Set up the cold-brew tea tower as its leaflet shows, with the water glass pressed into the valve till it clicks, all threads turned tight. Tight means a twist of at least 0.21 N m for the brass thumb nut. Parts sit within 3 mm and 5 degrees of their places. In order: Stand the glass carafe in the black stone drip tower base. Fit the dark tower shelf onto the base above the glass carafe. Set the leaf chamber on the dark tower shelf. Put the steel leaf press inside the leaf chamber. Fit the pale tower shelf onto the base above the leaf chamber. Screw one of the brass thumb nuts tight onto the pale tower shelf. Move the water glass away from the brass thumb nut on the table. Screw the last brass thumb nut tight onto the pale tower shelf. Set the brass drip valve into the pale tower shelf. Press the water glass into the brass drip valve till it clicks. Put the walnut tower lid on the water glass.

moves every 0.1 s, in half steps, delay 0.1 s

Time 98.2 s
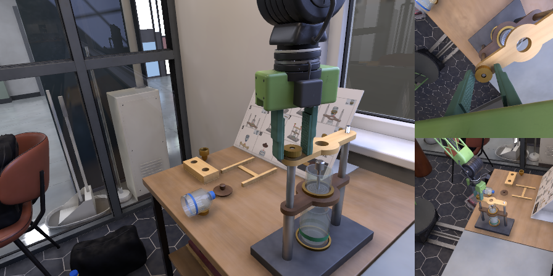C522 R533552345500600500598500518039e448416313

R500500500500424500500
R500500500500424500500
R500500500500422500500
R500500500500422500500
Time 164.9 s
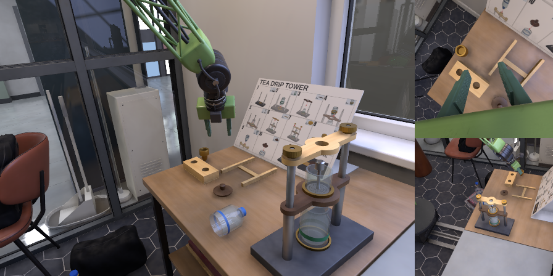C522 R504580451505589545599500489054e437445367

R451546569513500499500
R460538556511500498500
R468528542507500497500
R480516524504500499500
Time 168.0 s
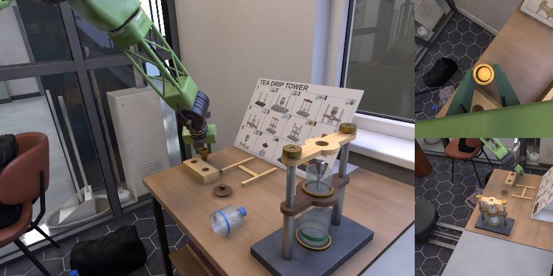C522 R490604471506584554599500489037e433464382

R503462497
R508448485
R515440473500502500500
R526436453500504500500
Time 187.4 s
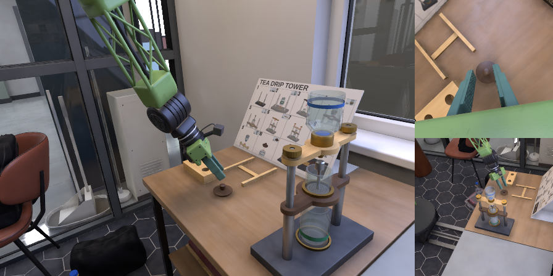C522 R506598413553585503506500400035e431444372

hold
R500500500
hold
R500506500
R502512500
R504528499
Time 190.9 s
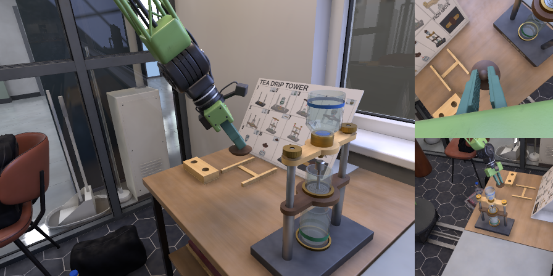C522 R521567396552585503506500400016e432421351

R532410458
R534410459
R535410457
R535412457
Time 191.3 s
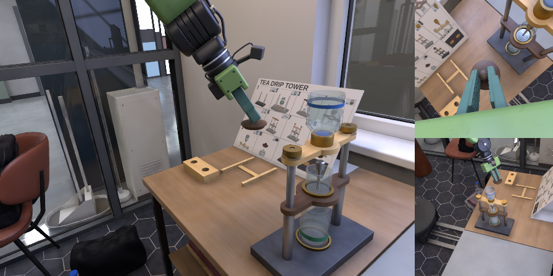C522 R528547386552585503505500400016e429410339

R533412456500502500500
R535416457
R539426449
R544442445
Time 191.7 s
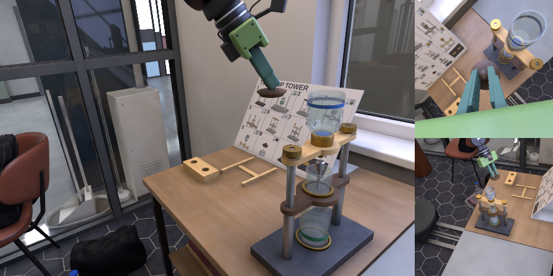C522 R535527377552585503505500400016e426401328

R552462436
R555482433
R550494438
R536498451
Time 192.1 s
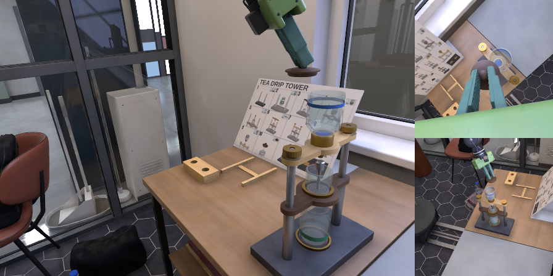C522 R547518363552586503505500400016e429398319

R523500473
R511502486
R503500495
hold
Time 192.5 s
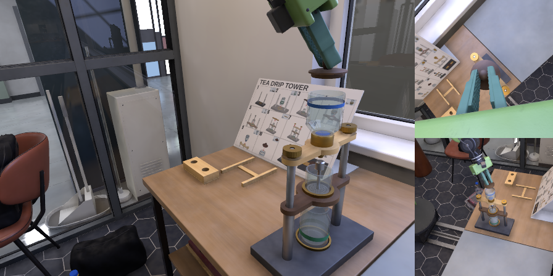C522 R552518356552585503505500400016e432400315

hold
hold
R500502500
R500504500
R500510500
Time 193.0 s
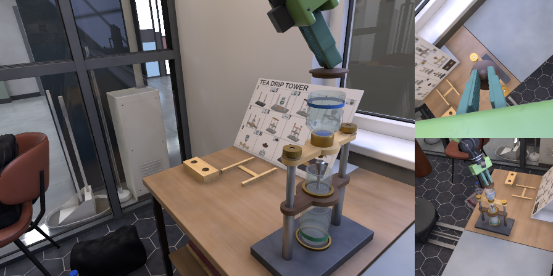C522 R552518355552585503505500400016e432399314

R500514502
R500518502
R498520500
R500522500
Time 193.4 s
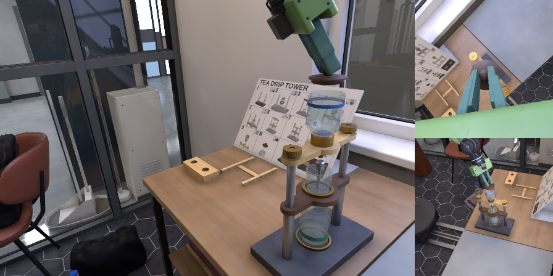C522 R552521356552585502505500400016e433401315

R500522500
R500520500
R500514500
R500508500
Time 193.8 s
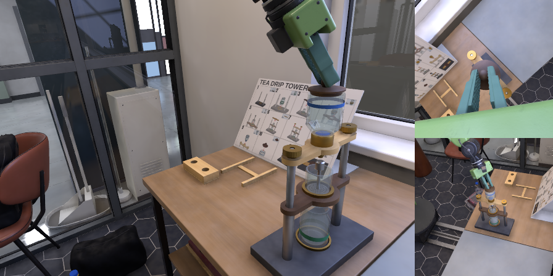C522 R552526356552585503505500400016e435403316

R500504500
hold
R500502500500502500500
hold
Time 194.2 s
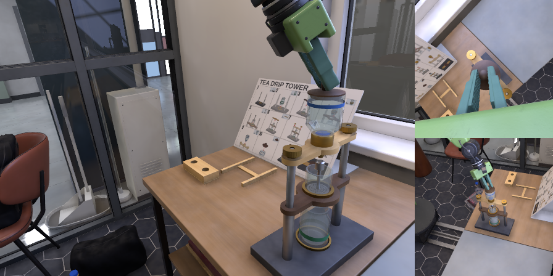C522 R552527356552585503505500400016e435403316

hold
R500502500500500500514
hold
hold
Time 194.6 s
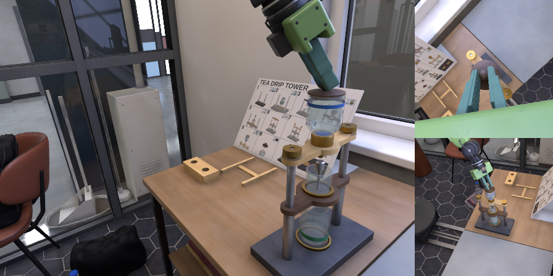C522 R552527356553585502504500400018e435403316

hold
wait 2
R500500500
R498496500
R492486500
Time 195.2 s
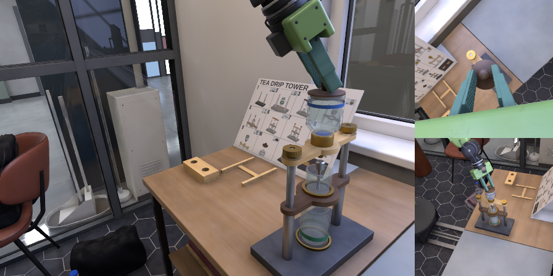C522 R552527356552585502504500400031e435403316

R486472499500500500540
R480454499
R476440498
R476424498
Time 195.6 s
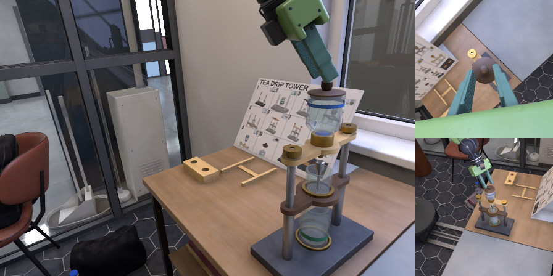C522 R550522355552585502504500400035e431399315

R478420499
R482430500
R485446501
R492468500
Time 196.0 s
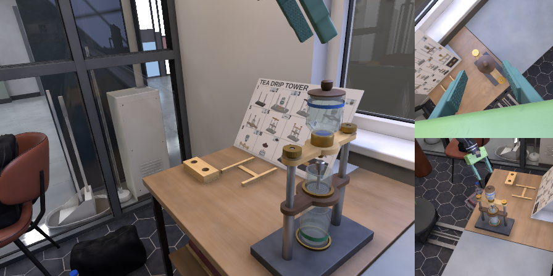C522 R544504355553585502504500400071e422390312

R496484499
R500496500
hold
hold
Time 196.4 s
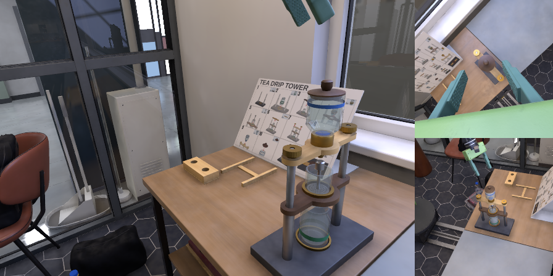C522 R543499355552585502504500400071e419388311

hold
hold
hold
hold
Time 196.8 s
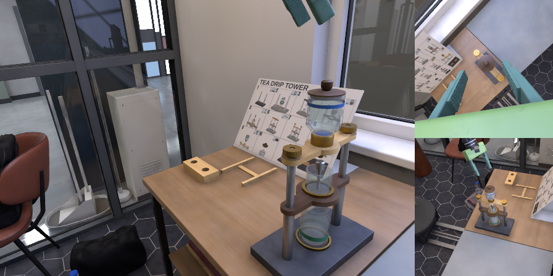C522 R543500355552585502504500400071e419388311

hold
hold
hold
hold
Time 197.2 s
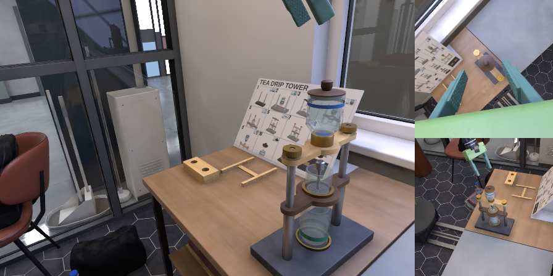C522 R543500355552585502504500400071e419388311

done
